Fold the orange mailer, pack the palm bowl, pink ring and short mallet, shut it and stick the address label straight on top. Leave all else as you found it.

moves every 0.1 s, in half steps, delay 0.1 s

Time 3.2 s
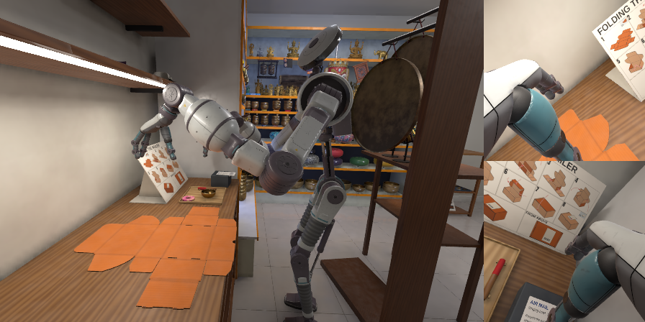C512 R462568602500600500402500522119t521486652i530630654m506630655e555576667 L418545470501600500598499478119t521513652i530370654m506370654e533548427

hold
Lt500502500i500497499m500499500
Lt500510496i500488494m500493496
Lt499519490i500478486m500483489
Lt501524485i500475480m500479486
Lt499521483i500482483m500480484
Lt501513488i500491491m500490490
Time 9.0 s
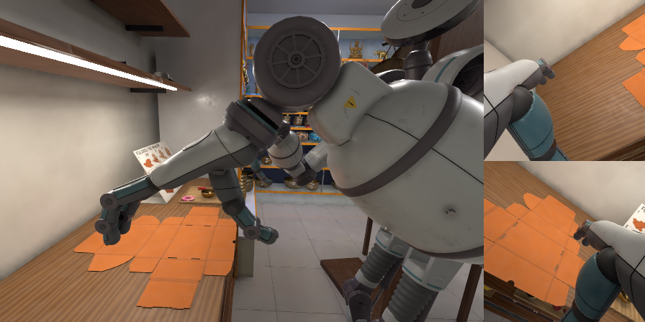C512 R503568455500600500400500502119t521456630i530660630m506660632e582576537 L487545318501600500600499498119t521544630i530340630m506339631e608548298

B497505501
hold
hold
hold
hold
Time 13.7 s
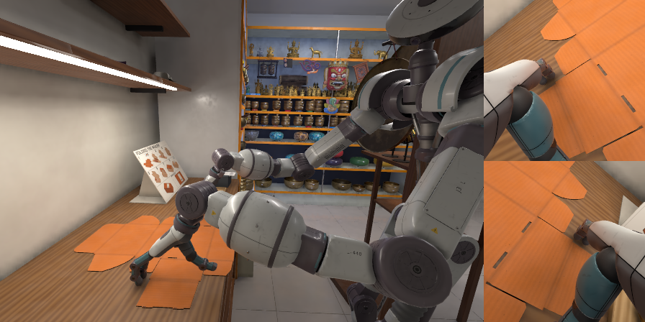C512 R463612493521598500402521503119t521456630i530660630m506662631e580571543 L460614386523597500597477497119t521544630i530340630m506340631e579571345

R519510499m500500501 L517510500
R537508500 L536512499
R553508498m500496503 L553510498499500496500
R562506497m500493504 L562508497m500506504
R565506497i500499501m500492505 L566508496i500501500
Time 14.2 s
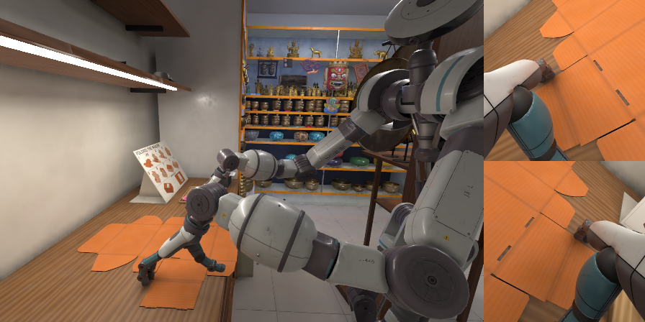C512 R473612492521598500402521503119t521456630i530661630m506666629e587574547 L469615386521598499598479497119t521544630i530339630m506336629e586575341

R563506499m500491505 L564508496m501507505
R563506499i500498501m500491505 L564508496i500501501m501507504
R565508497m500492504 L562508497i500501501m500507504
R565508497m500492504 L563508499m500507504
R559504497 L560504498m500507504
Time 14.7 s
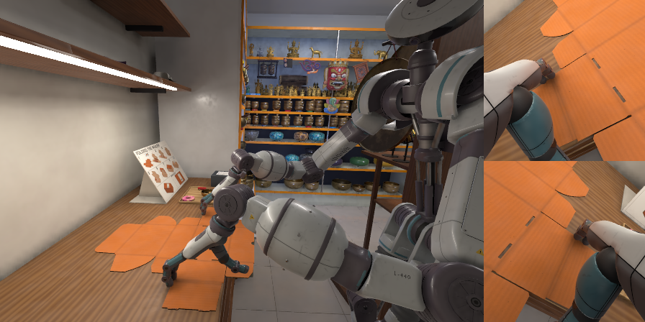C512 R488612492521598500402521503119t521456630i530659631m506661631e598578553 L485614386521598499598479497119t521544630i530340630m506339631e599579334

R532484499 L538488505
R501462502496502491500e478486504 L511470515500502493500
R475454506484512482500i500501500m500499500e460482489 L498470541502510499500m500502501
R465464510470524472500m500504498e457486475 L505486568502520503500m500497498
R464472511464528467500m500505497 L516502587503526508500m500496498
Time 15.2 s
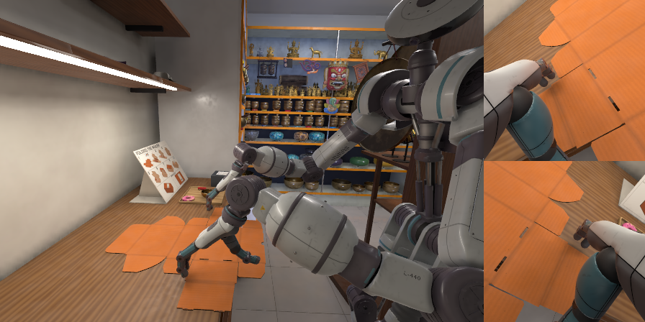C512 R489604492531594487406532508119t521456630i530660631m506656634e594576553 L490610394521598498597479490119t521544630i530341631m506344634e599579335

R462472513463530470500m500504498 L518504593504526509500m500496498
R464474511463530470500 L519508595504526509500
R464478511463530470500 L519510595504526509500
R465478513464530471500 L518510596505526511500
R465478513464530471500 L517510594504526512500
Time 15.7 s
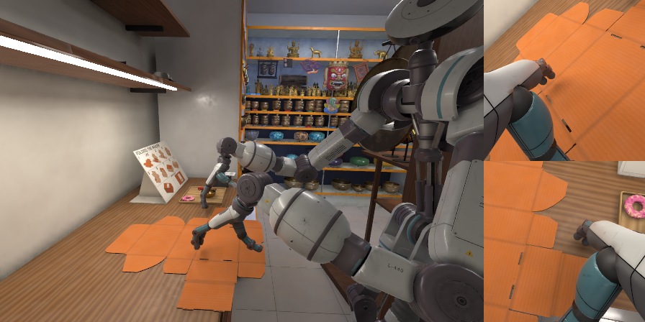C512 R480596494546572448422560515119t521456630i530660631m506660632e584574544 L494611418511599498594489466119t521544630i530341631m506340632e599583342

R467480512464530471500 L519508595505526511500
R467478509464530471500 L519508595505526511500
R468480511464530471500 L519508595505526511500
R467482509464530471500 L517508589504524509500
R469482508464530471500e482486496 L511504556502516506500
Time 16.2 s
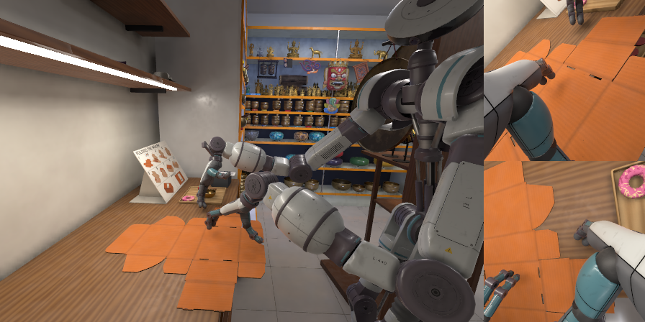C512 R472589495543537417444583509119t521456630i530660631m506660632e576571537 L498613443501600499584499445119t521544630i530341631m506340632e597586351

R470482507464530471500e488486504
R471478511464530471500e490492497 L500502500
R472480506464530471500
R474482504464530471500
R471480504464530471500
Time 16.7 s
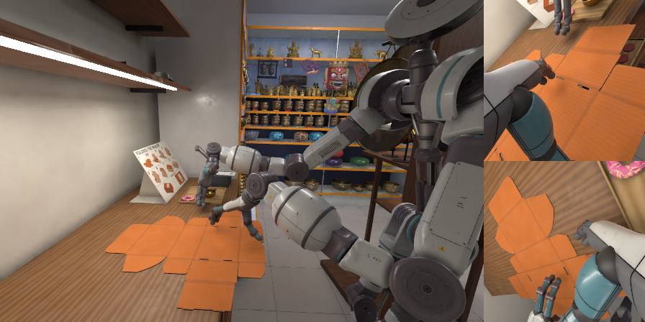C512 R463582496523498403468594490119t521456630i530660631m506660632e573569534 L498613445500600500582500443119t521544630i530341631m506340632e597587352

R472478503463530470500
R475482503466528473500
R486488501478520484500
R496496501491508494500
hold
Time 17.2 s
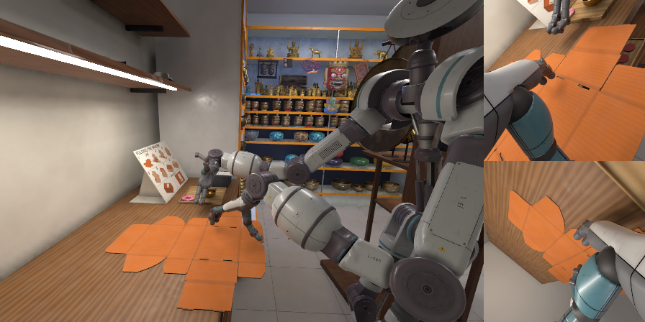C512 R457576497502473404482595473119t521456630i530660631m506660632e574572529 L498613445500600500582500443119t521544630i530341631m506340632e597587352

hold
hold
hold
L502502499
L503502500
hold
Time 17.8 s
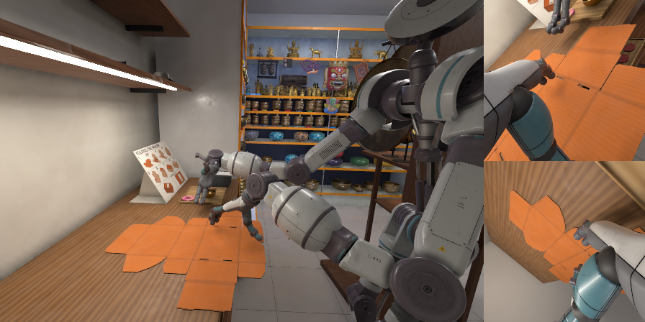C512 R457576497502473404482595473119t521456630i530660631m506660632e574572529 L499613445500600500582500443119t521544630i530341631m506340632e597587352

hold
hold
R501522492502502499500 L500520497500502500500
R504542485 L500538497501504502500
R505552484502504499500 L503540498501502512500
R503538488503504500500 L502522499501502522500
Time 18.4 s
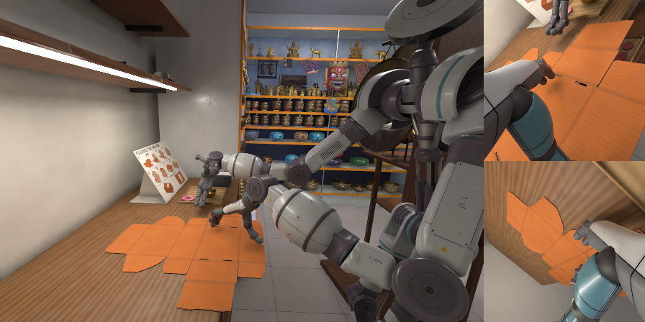C512 R458582495501473404483595474119t521456630i530660631m506660632e576574528 L499618445499600500581501442119t521544630i530341631m506340632e600588351

R504522492 L504512499501500529500
R503510498 L504508499504500532500
L507510500502500533500
R499504496m499502499 L504510499502500530500
R498502474m499503498 L503508500501500522500
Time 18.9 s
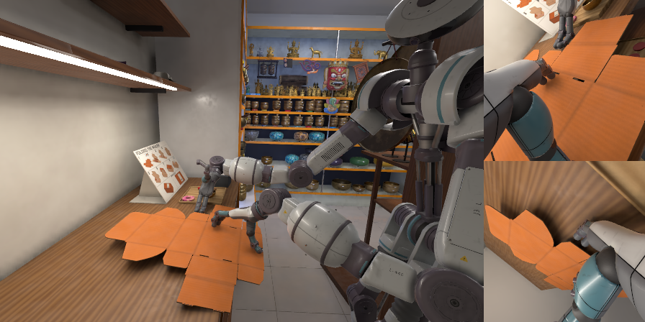C512 R458586493500475403482595475119t521456630i530660631m507658633e577575527 L499621445474596501578522442119t521544630i530341631m506340632e613592348

R496502451m499504498e506508488 Lt501501500
R496502436e507508493
R497504435m499504498e507508490
R499504437m499504498e508508494
R499504437m499504497e505508494
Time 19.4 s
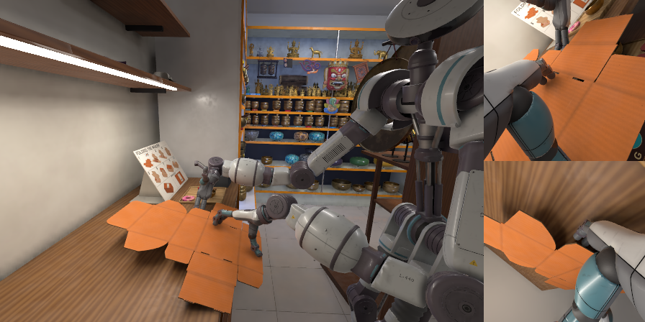C512 R457586481500475403482595476119t521456630i530660631m506659632e578577525 L498621445467595501577527442119t522545630i530341631m506340632e615593348

R497506435e503506490
R497506438m499504497e502504496 L497500500500500497500
R498504460e501500502 L496498501500500483500t500499500
R498506484497500500500e501502502 L496498501499500468500
Rm499505497 L493498500500502466500
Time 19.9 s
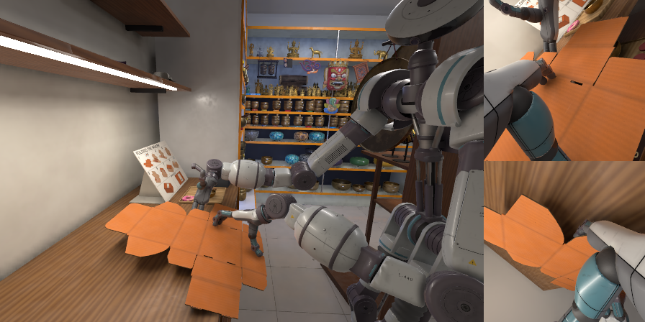C512 R457586468500476403482595476119t521456630i530660631m506660632e579577525 L499621445475597501579521442119t522545630i530341631m506340631e610591349

L496508501500502470500
L496516501501500474500
R499504498496500498500i500499499 L496526501502500479500
R496488505490498493500 L496526501
R498470511485498489500 Lm500503504
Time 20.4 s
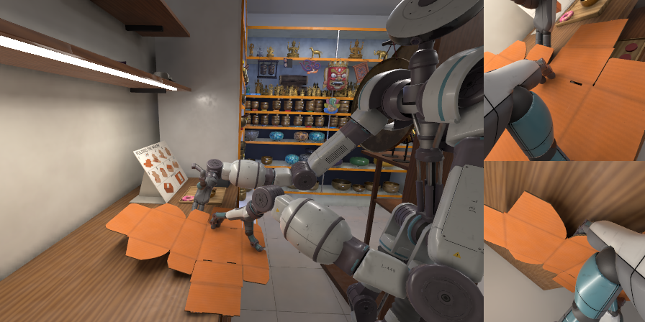C512 R457585468500475403482595475119t521456630i530659630m507662630e578577525 L499621445492600504581509442119t521544630i530340630m505338629e604589349

R515454511484498492500m497500500
R538442505489498495500i500499502m497495503 Lm500504505
R560450498i500499502m497490506
R569466497m496488507 Lm500505506
R568486495496498498500m495486508 Lm501506506
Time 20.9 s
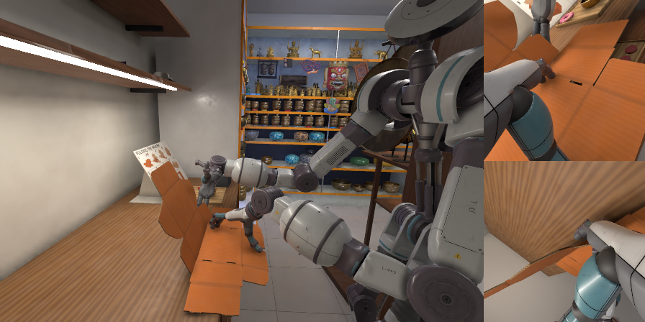C512 R466575470500468405486594468119t521456630i530660630m509670625e587583527 L499621445491599505581510442119t521545629i530340630m505337629e605589349

R552498494m494487507 Lm501507506
R498504497m493489506 Lt501499501m500507506
R444506498m492491505 Lt502499501
R416522499m492494503 Lm499508505
R418544503498500494500
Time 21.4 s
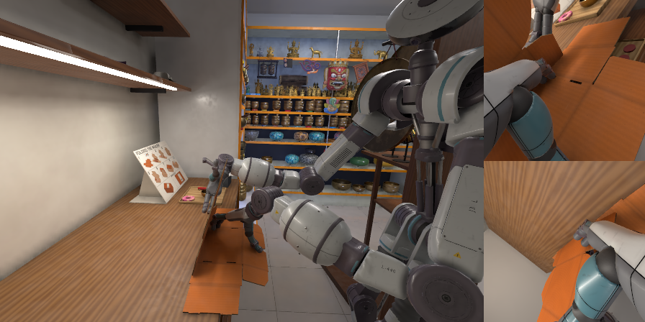C512 R466574470501467406485593467119t521456630i530659631m505655634e583581526 L499622445493600504580509441119t521545629i530340631m507338631e604589349

R442554512506502495500m497501500 Lt502498501
R467546529513504498500m499503499 L500512500m498508505
R489526563510502500500m499504499 L500490500495498489500m497508505
R501504593502502503500m502504498 L498462497493500487500m497509505
R512488602497500507500m503504498 L491450487493506490500t501498501
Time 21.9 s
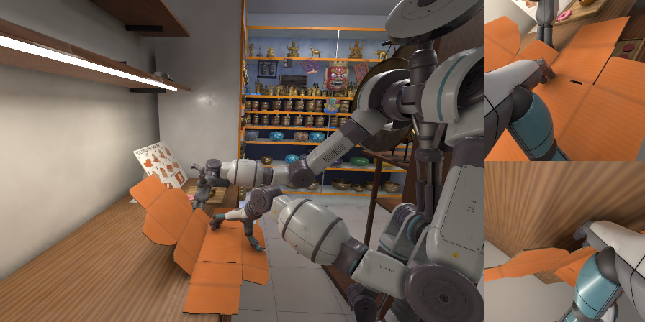C512 R457584478500471404485595471119t521456630i530660631m501657634e577575530 L499620445496600503581505441119t522544630i530341631m505342634e601588349

R527488592m504503498 L483454473494518495500t500500499m500499498
R556492563500500503500 L472474451494534499500t499502499m501494496
R582494534498500501500 L462490431496546501500
R602496515 L455498421497552502500m501496498
R611492506 L454500420500554503500
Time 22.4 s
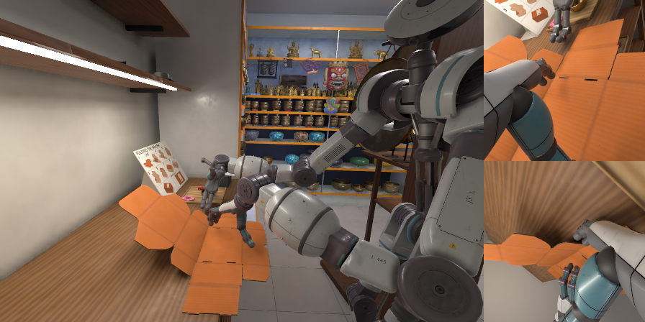C512 R470581496500470405482594471119t521456630i530660631m505660631e592581540 L492612434497600498562501422119t521544630i530341631m505341632e590576338

R614494504 L452502421501554504500
R614498504 L454504420498554504500
R608502503 L454502420498554504500
R602510500 L456502426498550504500
R592526495 L470502452500532503500
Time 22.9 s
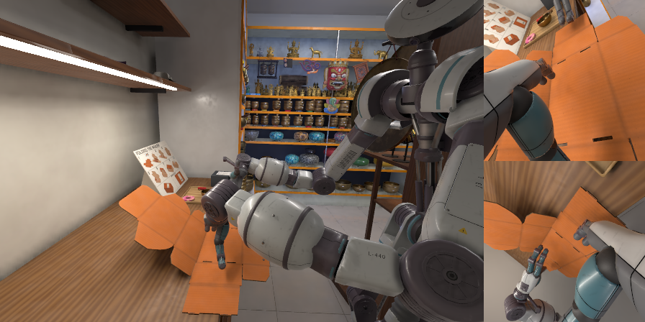C512 R498580497500470404482594471119t521456630i530659631m505660631e620592545 L480612413492600500518502402119t521545630i530341631m506340632e581564331

R585540491496496501500
R579548487494496499500
R574552486494498499500
R571556486496498501500
R567556486496498501500
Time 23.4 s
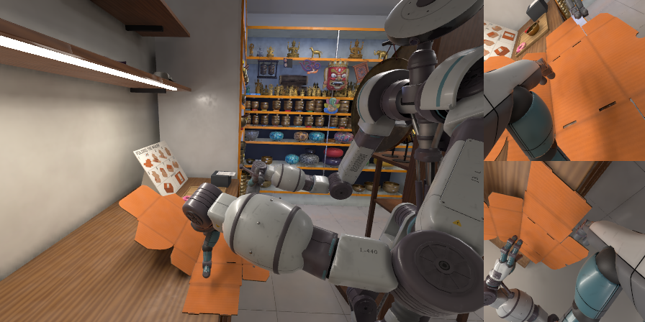C512 R519591494501468405482593468119t521456630i530660631m505660631e641597543 L478612409491600501509502400119t521545630i530341631m506340632e579562331

R543536491
hold
hold
hold
L502504499
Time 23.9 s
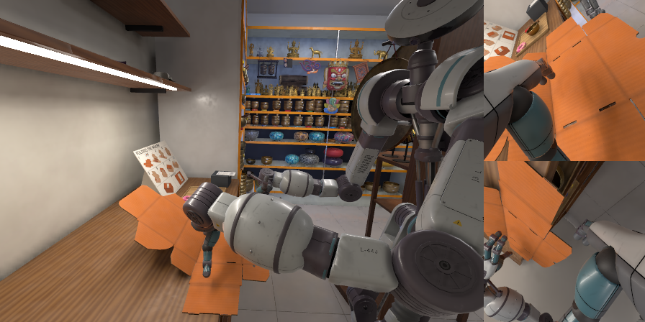C512 R526597493501466406482592467119t521456630i530660631m505660631e646597542 L478612409491600501509502400119t521545630i530341631m506340632e579562331

hold
hold
L502502499
hold
hold
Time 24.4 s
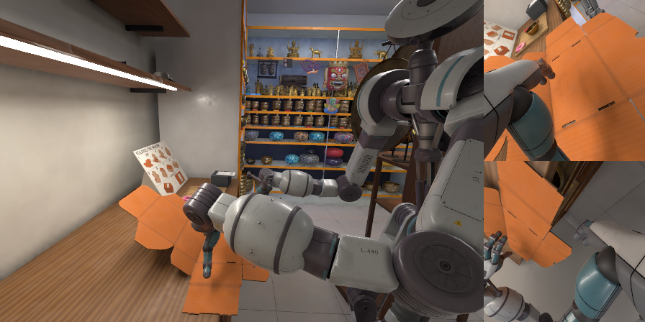C512 R526597493501466406482593467119t521456630i530660631m505660631e646597542 L478612409491600501509502400119t521545630i530341631m506340632e580563331

hold
R504514458500498500500e501510474 L505520489499498498500
R506524416500496500500e503516453 L510540480499496498500
R506520389e503520443 L511548482
R500504391e498516447 L505534489
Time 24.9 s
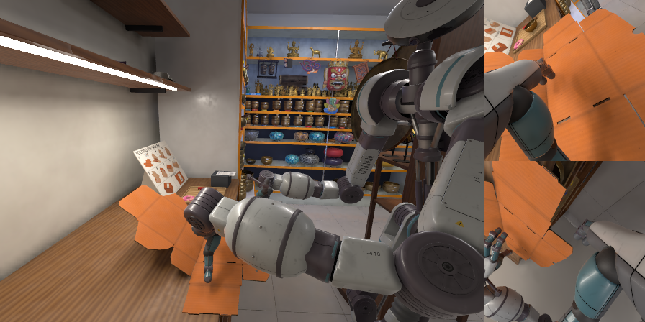C512 R527600482503466406483592466119t521456630i530660631m505660631e646600535 L479618406492600500511501401119t521545630i530341631m506340632e582564330

R499500407 L502528499
R498492432 L500528500
R503468463500500503500 L502530499
R502436486502500506500 Lt501499501
R494418492507502507500 L500528500502500499500
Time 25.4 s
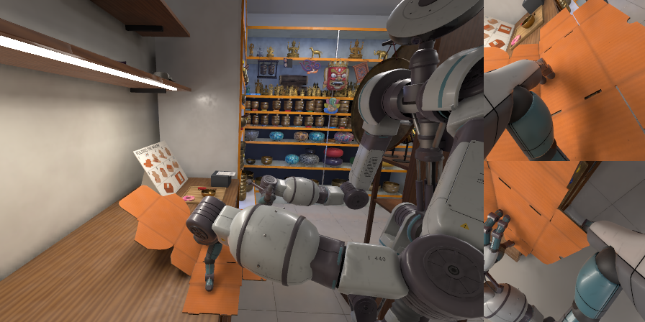C512 R528595464504466406481592466119t521456630i530660631m505660631e646602528 L480620406491600500511501401119t520545629i530340630m506339630e583564330

R479414488514502502500 L500528500m500501502
R461418484520504500500e443492517
R444428481523504501500
R430446479524506502500i501495503 Lt502498501m501502503
R420462479524506502500i502495504 Lt503498501m501503503
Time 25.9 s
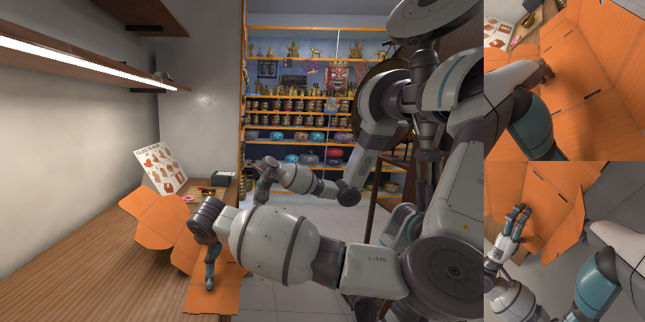C512 R520577461501481402480596481119t521456630i528663628m505660631e632599533 L480620406490600500511501401119t520545629i529340630m505338630e583565330

R414486481523504501500i503495504
R415506482523504501500i504496503 Lt503498502
R432520485518504501500 Lm501504504
R452524488514504502500i505500500 Li501500501
R466524490510502503500i506503499
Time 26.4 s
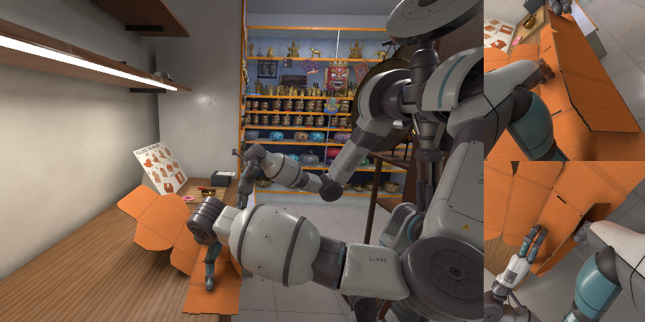C512 R502576456497500400481598500119t521456630i528655633m505660631e613594533 L479620406490600500512501401119t521545629i529340630m505339631e583565330

R478518494 Lt503497502
R511492502495500504500i504504498
R547470513484498502500i504504498 Li501501500m502504503
R573472519477494502500i503504498 Lm502505504
R582492522474494502500i501504498e589526497
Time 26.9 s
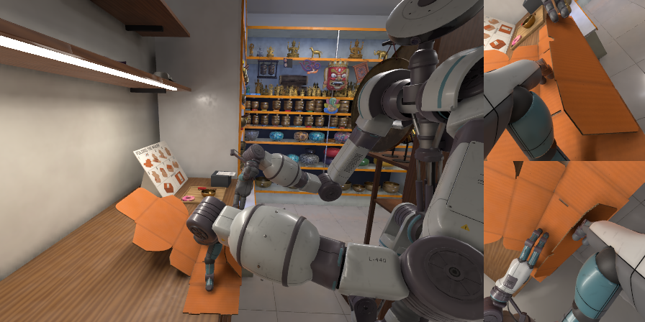C512 R506575457497497400480598497119t521456630i532658632m505660631e620596534 L479620406490600500511501401119t521545629i530340631m505339631e583565330

R576514519477494502500i500503498 Lt503497503
R563526516i499501498
R534522513508500501500i498499500 Lt503496503
R507514507530506498500i497498501
R492506503543508498500 Lt503496503m502505504
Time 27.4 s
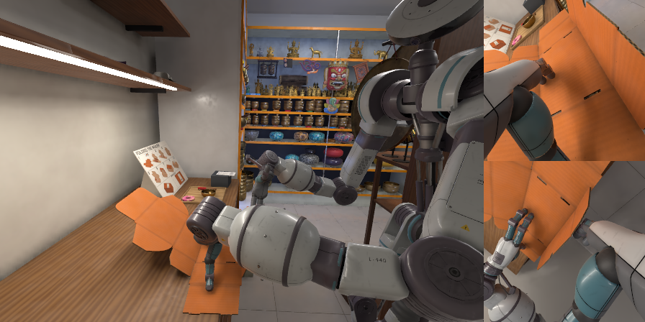C512 R522578461499491400478597491119t521456630i532661630m505660631e634598537 L479620406490600500511501401119t521545629i530340630m506339631e583565330

R493506500546508499500 Lm502506504
R493506500544508500500
R493506500542508499500
R493504500526506498500 Lt503495504
hold
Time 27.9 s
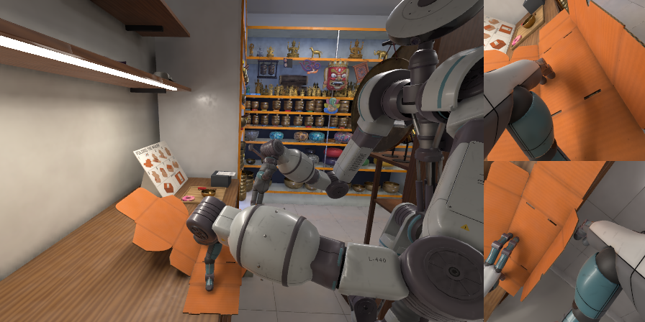C512 R520581462491528405480593530119t521456630i530660631m505660631e625593544 L479620406490600500511501401119t522545629i530340630m506339631e583565330

R497504500502500499500 Lt502495504
Li499500500
R493504500
R480516507500498500500 Lm501507504
R463528514502496499500 Lt502494504
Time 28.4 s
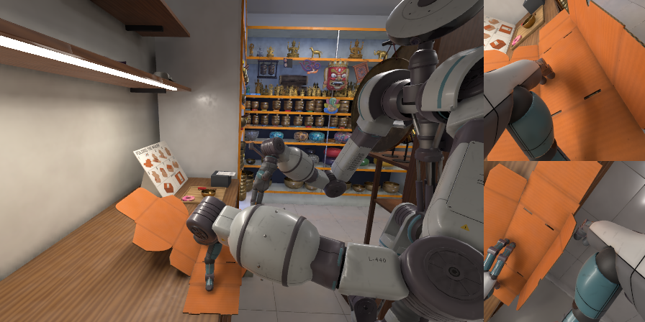C512 R519582462491530405481593531119t521456630i530660631m505660631e624593545 L479620406490600500511501401119t522545629i530340630m506339631e583565330

R443520507500494497500 Lm502507504
R429502490500494497500
R430496464503492498500
R443500442505488496500
R460508428504484495500 Lt502494505
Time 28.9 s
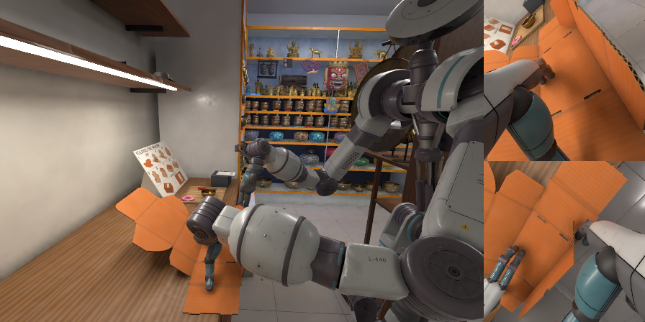C512 R505583458499532405481593531119t521456630i529660630m505660631e608589540 L479620406490600500511501401119t522545629i530340630m506339631e583565330

R474516423504482495500i502499501
R488520425502486496500 Lt502493505
R502518427499492498500m501494504 Lm502507504
R511516447i499500500m500494504
R512510476 Li501501501
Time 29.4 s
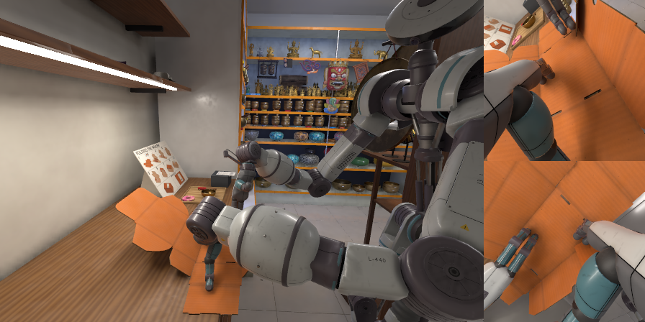C512 R504587441510534407480593532119t521456630i531660631m506660631e599589530 L479620406490600500511501401119t522545629i530340630m506339631e583565330

R499494526497504500500
R488484568496508501500 Lm501508505
R497490594495516504500m498500500 Lt502492506
R511504596496518505500
R486504587496516505500m500501499 Lm501508505
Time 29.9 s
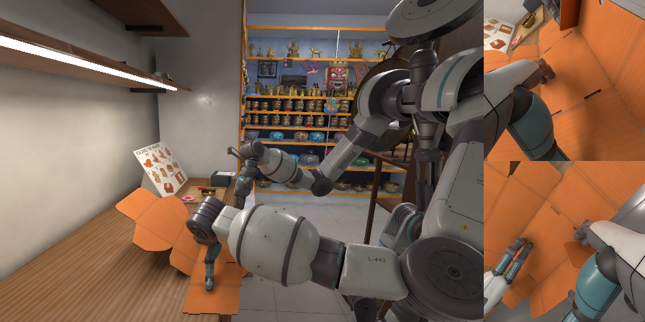C512 R504585456500532405480593532119t521456630i530660631m505658633e608590539 L479620406490600500511501401119t521545629i530340631m506339631e583565330

R444496576497512502500m500502499
R413496561498508501500
R402500552
R397508535
R392514524502498499500 Li499500500m501509505
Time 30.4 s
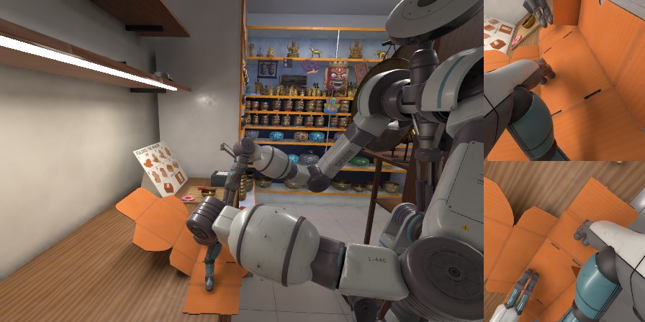C512 R485584472494530405480593531119t521456630i530660631m505660632e598584542 L479620406490600500511501401119t522545629i531340631m506339631e583565330

R388522512502496499500 Lt502491506
R388524502503494498500
R405524482503496498500
R431518463503498498500 Lm502509505
R478512452 Lt502491506
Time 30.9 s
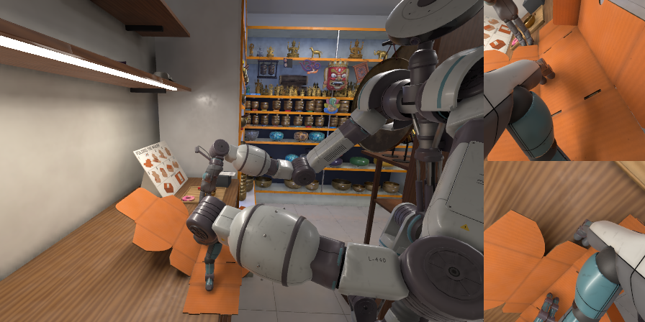C512 R461589470500531405481593530119t521456630i530660631m505660632e577573533 L479620406490600500511501401119t522545630i530340630m506339631e583565330

R518498453
R546482462501504502500 Li500501500
R554466466500506503500
R550468456498510504500
R539482437495514504500
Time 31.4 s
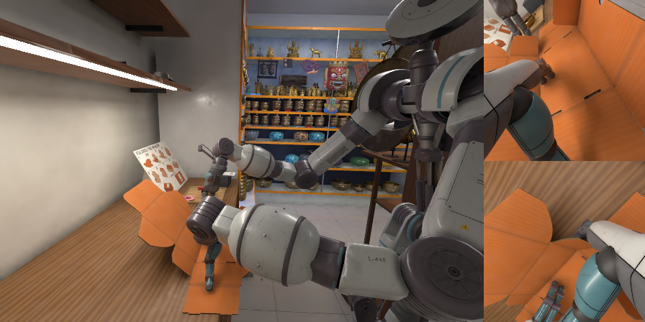C512 R470583460495531405480593532119t521456630i530660631m506662631e584579531 L479620406490600500511501401119t522545630i530341630m506339631e583565330

R526498424495516504500m499498501 Lm501510505
R516514419495516504500m499498501
R503522426495512504500 Lt501491507
R493526439 Li500500501
R485526459497502500500 Lm502510506
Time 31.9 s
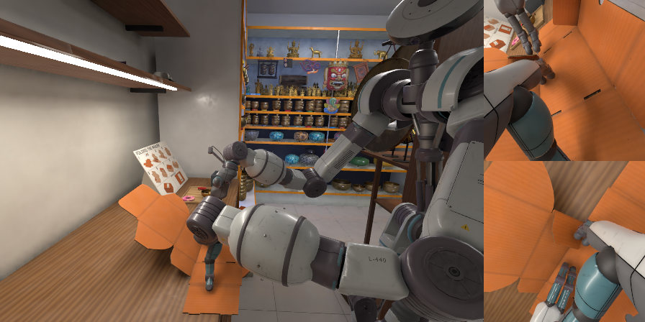C512 R474585443483529406480593532119t521456630i530660630m505660632e590586521 L479620406490600500511501401119t521545630i530341630m505339631e582565330

R485520483
R494494526499498498500i501499501m500501500
R501474566500492497500
R495482592504486495500 Lt502490507
R488508593504480492500
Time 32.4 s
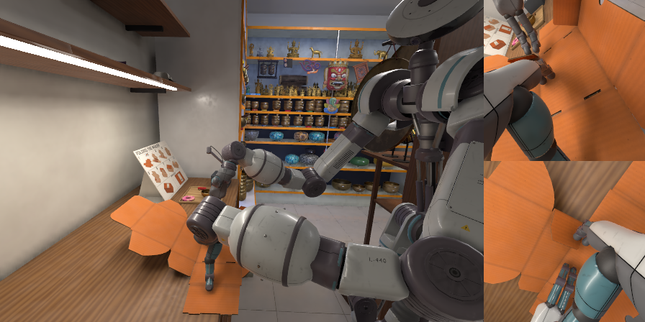C512 R473583451487530405480593532119t521456630i530659631m505661632e588584526 L479620406490600500511501401119t521545630i530340631m506339631e583565330

R489514563i500500499e485476543 Lm502511505
R492510526500492497500 Li500500499
hold
hold
hold
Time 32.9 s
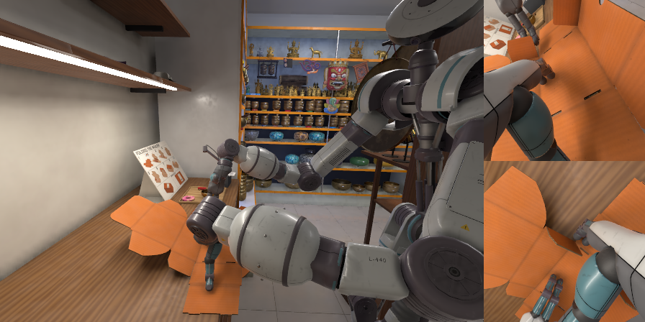C512 R473585459495530405480593531119t521456630i530659630m505661632e586581532 L479620406490600500511501401119t521545630i530340630m506339631e583565330

hold
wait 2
R494504499
R493506500 Lt502489508
hold
R496506498
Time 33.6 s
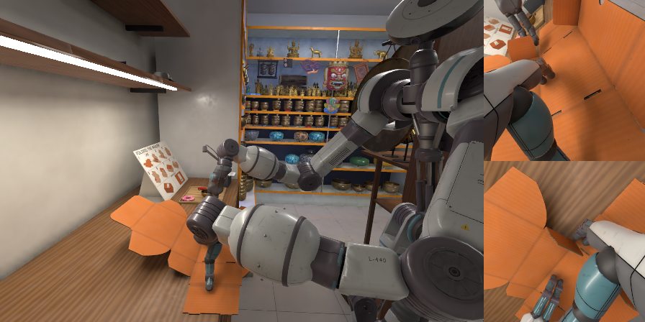C512 R472585459495530405480593531119t521456630i530659630m505661632e586581532 L479620406490600500511501401119t521545629i530340630m506339631e583565330

hold
hold
R497484537t500503502i499498503m500496503 Lm501511506
R497468571501498502500t500506505i499495506m500493506
R497464571505484511500t500509509i500492508m500490508
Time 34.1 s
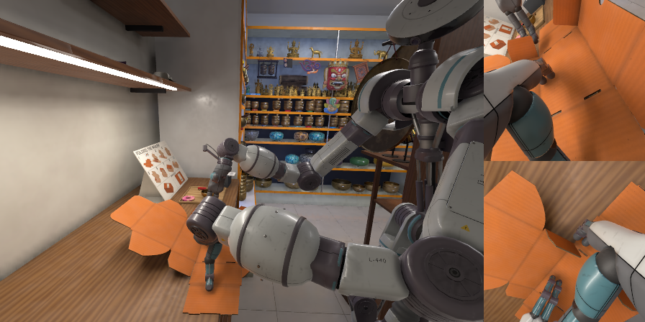C512 R472581466495531405479593531119t521458632i530657633m505657635e586579536 L479620406490600500511501401119t521545630i530340630m506339631e583565330

R500478544512468521500t500511509i500490509m500490509 Lt502489508
R500486520517458527500t500511509i500489509m500489509
R499490508518454531500t501510507i500488509m500489509
R501492504516452533500i500488508m500489508
R502492506516452533500t500504502i500489507m500489507
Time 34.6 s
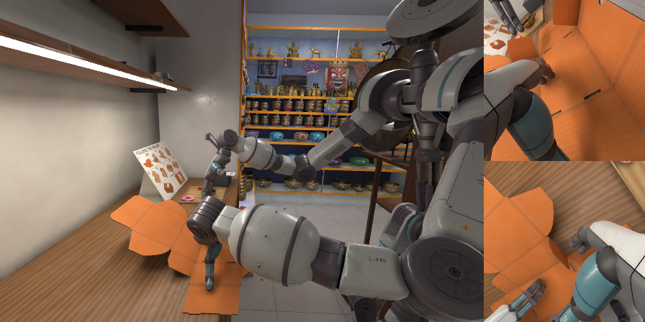C512 R474577473519545413447579530119t522474645i530640647m505640649e583572545 L479620406490600500511501401119t521545630i530340630m506339631e583565330

R502490506519452533500t500502501i500489507m500489506 Lm502512505
R502490503519452533500t500503501i500489505m500489503
R503490500516454533500t500505503i500489503m500489501
R504492502516454533500t500508505i500490502m500489501
R507490503518452531500t500510505i500492500m500489500 Lm501511506
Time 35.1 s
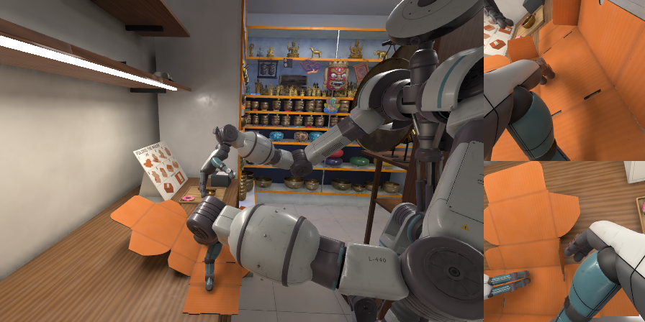C512 R477575475534567434417554511119t521480649i530623655m506623654e580566551 L479620406490600500511501401119t521545630i530340630m506340631e583565330

R507488503518452531500t500511504i500492500m500489500 Lt502488509
R507490503518452531500t500511502i500491500m500489500
R506492501516454533500t500510501i500490500m500489500
R506490501516454533500t500510500i500490500m500489500
R508492501517452530500t500510500i500489500m500489500
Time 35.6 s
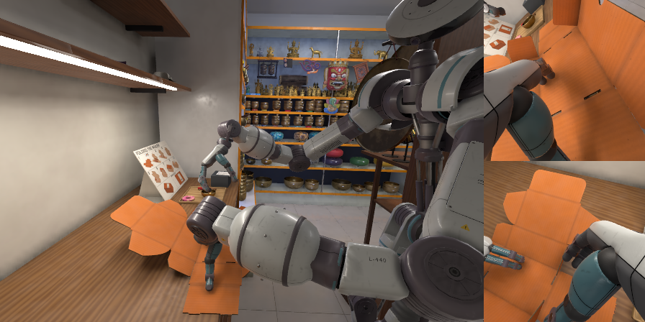C512 R479572477533586462406527479088t522498653i530608655m506605654e579561556 L479620406490600500511501401119t521545630i530340630m506340631e583565330

R511492502517452530500t500510500i500489500m500489500 Lm501510506
R510492503516452533500t500510500i500489500m500495500
R511492502516452533500t500511500i500495500m500495500
R511494502518454531500t500511500i500496500 L502524499
R512496496518454531500t500511500 L504498499m502510506
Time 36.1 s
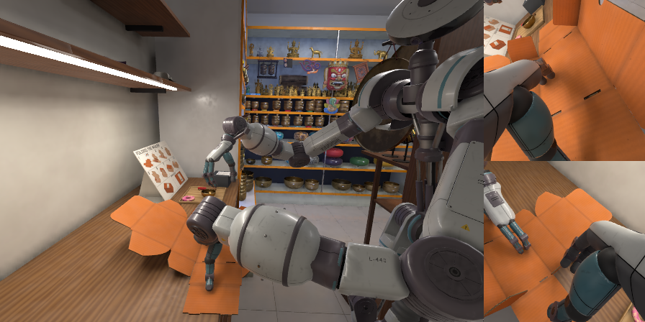C512 R483570478516598489418507443060t522514653i529595655m506594654e580557562 L479620406490600500511501401119t521545630i530340630m505340632e583565330

R513500488515454531500t500502500i500497500 L504464499
R516508468511466522500t500508499i500492499m500496499 L510426500t503491506
R521516448507480513500t500501500i500499500m501500500 L518398497502498499500t501501499m499495497
R527530421m500501500 L532408489502492496500t499509494m498491495
R526540407500498500500t500501500 L540428481505484489500t498510493m499491495
